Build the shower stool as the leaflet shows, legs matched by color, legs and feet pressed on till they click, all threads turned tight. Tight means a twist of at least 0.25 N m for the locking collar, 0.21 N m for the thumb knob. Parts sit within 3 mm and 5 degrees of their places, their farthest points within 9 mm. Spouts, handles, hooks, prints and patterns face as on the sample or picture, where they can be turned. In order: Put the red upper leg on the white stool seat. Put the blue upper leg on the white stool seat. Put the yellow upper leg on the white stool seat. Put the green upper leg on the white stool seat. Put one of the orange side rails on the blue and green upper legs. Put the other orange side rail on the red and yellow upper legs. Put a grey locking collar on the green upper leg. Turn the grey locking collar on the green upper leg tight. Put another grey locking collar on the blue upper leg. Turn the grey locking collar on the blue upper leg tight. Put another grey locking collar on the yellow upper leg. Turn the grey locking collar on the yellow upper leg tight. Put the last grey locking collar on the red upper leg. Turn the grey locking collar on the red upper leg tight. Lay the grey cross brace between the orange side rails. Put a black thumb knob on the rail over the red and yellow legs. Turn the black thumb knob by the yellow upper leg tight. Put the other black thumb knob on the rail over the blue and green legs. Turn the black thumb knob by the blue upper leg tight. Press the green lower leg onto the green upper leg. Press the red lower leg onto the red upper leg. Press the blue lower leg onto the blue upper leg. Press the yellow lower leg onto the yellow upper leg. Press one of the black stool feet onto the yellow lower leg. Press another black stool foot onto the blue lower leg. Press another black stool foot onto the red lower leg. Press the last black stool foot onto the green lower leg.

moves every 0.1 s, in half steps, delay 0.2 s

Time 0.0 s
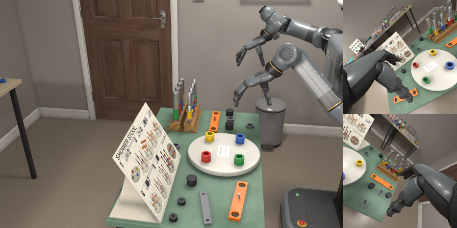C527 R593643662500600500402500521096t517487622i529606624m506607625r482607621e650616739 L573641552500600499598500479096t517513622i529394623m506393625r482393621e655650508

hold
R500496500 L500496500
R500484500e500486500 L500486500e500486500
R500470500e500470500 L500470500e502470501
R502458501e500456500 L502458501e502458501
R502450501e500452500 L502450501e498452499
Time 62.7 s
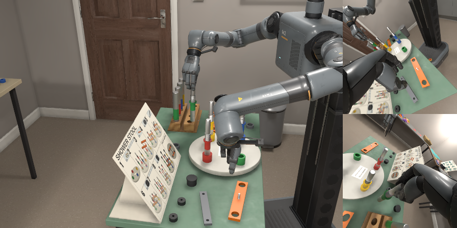C527 R522656622500600500464500407011t516532623i525561626m506558623r486543557e585627712 L545667489500600500481500402036t516480624i526427625m506427624r487460566e617587478

R554496404498490499500
R562496408499490502500
R567496412499492502500
R572496415498492499500
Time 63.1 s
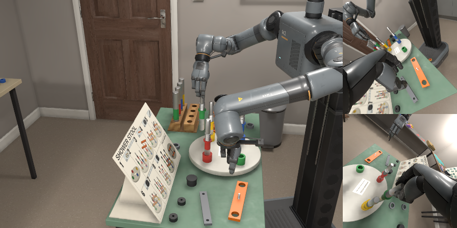C527 R532655600500600499470499405011t516532623i525561626m506558623r486543557e576632701 L545667489500600500481500402036t516480624i526427625m506427624r487460566e617587478

R575498418498492499500t505525490m500491495
R577500419498492499500
R576502421498492499500
R570508427500494500500
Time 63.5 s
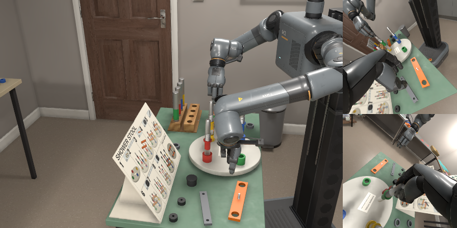C527 R547654582499600499476499403011t517532623i525561626m506558623r486543557e570637689 L545667489500600500481500402036t516480624i526427625m506427624r487460566e617587478

R562514435500496500500
R546520453
R528524471
R512516487
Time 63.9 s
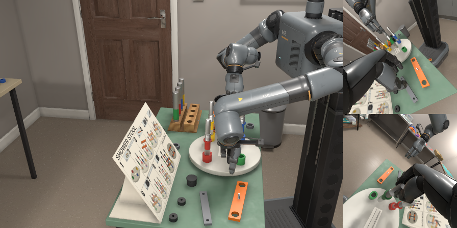C527 R563656566499600499481499402011t517532623i525561626m506558623r486543557e567640674 L545667489500600500481500402036t516480624i526427625m506427624r487460566e617587478

R505506497
hold
hold
hold
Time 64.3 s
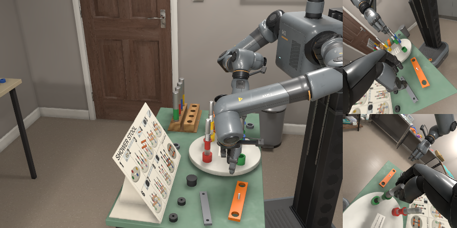C527 R567659562499600499481499402011t517532623i525561626m506558623r486543557e568642671 L545667489500600500481500402036t516480624i526427625m506427624r487460566e617587478

R502504501
R504508501
R505508504t504526490i498480492m500492497
R505508504
R506508502
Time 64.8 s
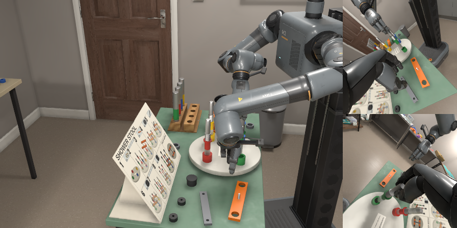C527 R567660562500600499481498402011t517532623i525561626m506558623r486543557e568643671 L545667489500600500481500402036t516480624i526427625m506427624r487460566e617587478

R506510502
R506510502t504524490i498481492
R504510501
R502510501
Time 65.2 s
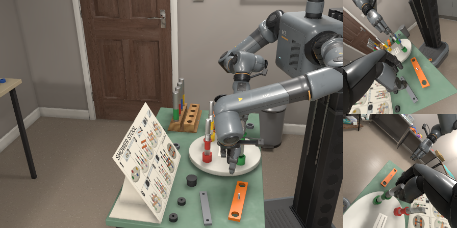C527 R568662562500600498481498402011t517532623i525561626m506558624r486543557e569644672 L545667489500600500481500402036t516480624i526427625m506427624r487460566e617587478

R500510500t504526490
R500510500t504527489i498480492m500492496
R499514502
R500500500500500500500
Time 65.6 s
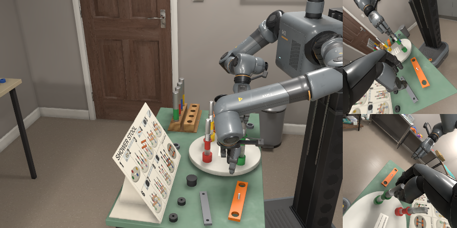C527 R569664562499600498481498402011t517532623i525561625m506557624r486543557e570644673 L545667489500600500481500402036t516480624i526427625m506427624r487460566e617587478

hold
R501500498
hold
R502498501
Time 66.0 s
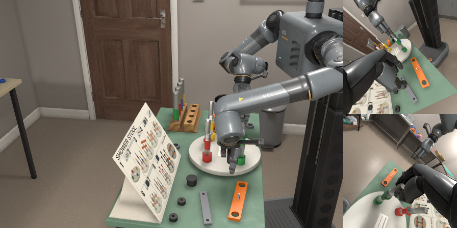C527 R569665562499600498481498402011t517532623i525561625m506557624r486543557e570645673 L545667489500600500481500402036t516480624i526427625m506427624r487460566e617587478

hold
hold
R502496501
R502494501
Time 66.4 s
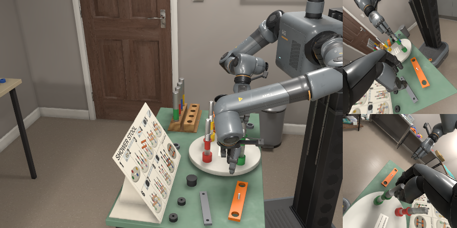C527 R569665562499600498481498402011t517532623i525561625m506557624r486543557e570645673 L545667489500600500481500402036t516480624i526427625m506427624r487460566e617587478

R498494499
R498498501
R498504501
R499508502
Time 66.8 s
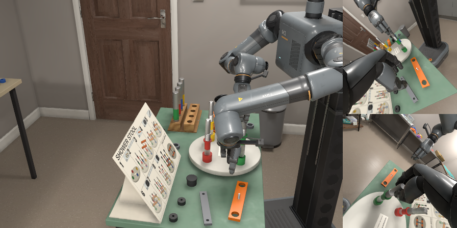C527 R569664562499600498481498402011t517532623i525561625m506557624r486543557e570644673 L545667489500600500481500402036t516480624i526427625m506427624r487460566e617587478

R500510500
R500512500
R499512502
R497510503499500498500t505527489i498479491
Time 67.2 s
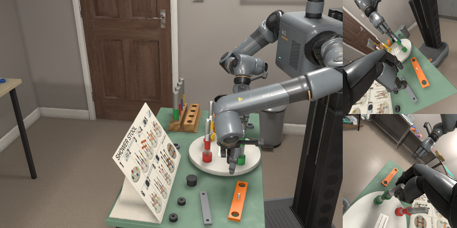C527 R569666562499600498481498402011t517532623i525561625m506557624r486543557e570645673 L545667489500600500481500402036t516480624i526427625m506427624r487460566e617587478

R497510503
R499510502
R499510502
R499510502
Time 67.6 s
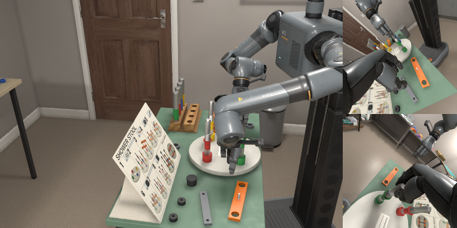C527 R568668563501600498481498402011t517532623i525561625m506557624r486543557e571645674 L545667489500600500481500402036t516480624i526427625m506427624r487460566e617587478

R499512502
R500512500
R500510500
R500510500
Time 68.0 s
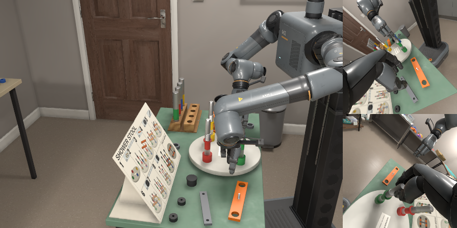C527 R568671563500600497481498402011t517532623i525561625m506557624r486543557e572646675 L545667489500600500481500402036t516480624i526427625m506427624r487460566e617587478

R500512500
R500510500
hold
R501504502
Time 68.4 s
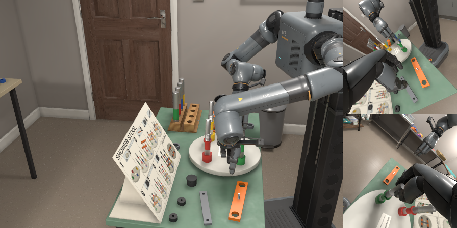C527 R568673563500600497481497402011t517532623i525561625m506557623r486543557e573647676 L545667489500600500481500402036t516480624i526427625m506427624r487460566e617587478

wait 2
R499506502
R499512502
R499518502501500498500t504528489
R499522502i498478490
R499528502
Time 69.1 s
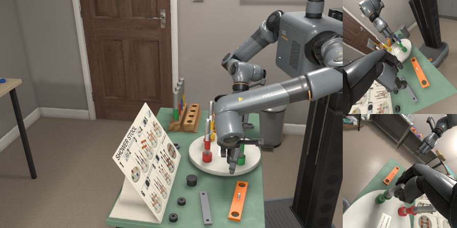C527 R568673563500600497481497402011t517532623i525561625m506557623r486543557e573647676 L545667489500600500481500402036t516480624i526427625m506427624r487460566e617587478

R499532502t504530487i498481493m500489494
R499534504t504532486i498481492
R499532504t504533485i498480492m500488494
R499534502t505534484i498479491m500487493
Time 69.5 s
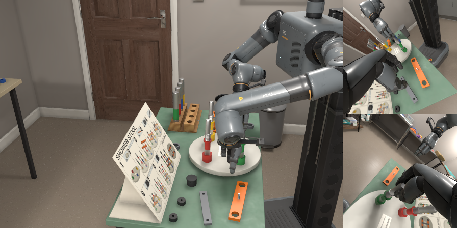C527 R568674562500600496481496402011t517532623i525561625m506557623r486543557e574647676 L546667489500600500481500402036t516480624i526427625m506427624r487460566e617587478

Rt505535483i498478491m500486493
hold
Rt505536483i498478491
hold
R497504497500500500500t505535483
R498508499502500499500
R498512501t505534484i498478491
